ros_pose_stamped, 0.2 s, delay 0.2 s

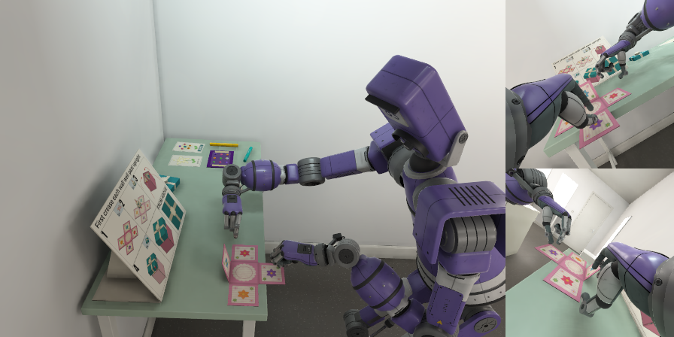R 573 -119 870, -2 50 -86, -4 86 50, 37, tips 15 11 112, 15 82 113, 6 44 74, -10 40 66. L 442 -8 864, 50 -21 -84, -85 9 -52, 2, tips 16 -34 124, 16 -59 125, 6 -44 74, -10 -40 66. Base. Camera 563 798 1653, -3 -87 -50, -100 1 5
right_pose: {position: {x: 0.5725, y: -0.1189, z: 0.8695}, orientation: {x: 0.023, y: -0.965, z: -0.260, w: 0.004}}
right_gripper: {position: 0.0368}
right_thumb: {thumb_x: 0.0150, thumb_y: 0.0110, thumb_z: 0.1119}
right_index: {index_x: 0.0147, index_y: 0.0820, index_z: 0.1130}
right_middle: {middle_x: 0.0062, middle_y: 0.0438, middle_z: 0.0744}
right_ring: {ring_x: -0.0097, ring_y: 0.0398, ring_z: 0.0662}
left_pose: {position: {x: 0.4420, y: -0.0084, z: 0.8638}, orientation: {x: -0.624, y: 0.729, z: -0.252, w: 0.127}}
left_gripper: {position: 0.0025}
left_thumb: {thumb_x: 0.0155, thumb_y: -0.0337, thumb_z: 0.1244}
left_index: {index_x: 0.0161, index_y: -0.0585, index_z: 0.1252}
left_middle: {middle_x: 0.0061, middle_y: -0.0438, middle_z: 0.0744}
left_ring: {ring_x: -0.0096, ring_y: -0.0403, ring_z: 0.0660}
base: {forward: 0.0000, left: 0.0000, turn_left: 0.000}

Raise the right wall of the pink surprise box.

right_pose: {position: {x: 0.5710, y: -0.1177, z: 0.8480}, orientation: {x: 0.027, y: -0.966, z: -0.258, w: 0.006}}
right_gripper: {position: 0.0369}
right_thumb: {thumb_x: 0.0150, thumb_y: 0.0108, thumb_z: 0.1119}
right_middle: {middle_x: 0.0062, middle_y: 0.0437, middle_z: 0.0743}
right_ring: {ring_x: -0.0098, ring_y: 0.0398, ring_z: 0.0666}
left_pose: {position: {x: 0.4398, y: -0.0084, z: 0.8447}, orientation: {x: -0.636, y: 0.716, z: -0.258, w: 0.126}}
left_gripper: {position: 0.0026}
left_thumb: {thumb_x: 0.0154, thumb_y: -0.0332, thumb_z: 0.1244}
left_index: {index_x: 0.0160, index_y: -0.0590, index_z: 0.1253}
left_middle: {middle_x: 0.0061, middle_y: -0.0437, middle_z: 0.0741}
left_ring: {ring_x: -0.0099, ring_y: -0.0400, ring_z: 0.0663}
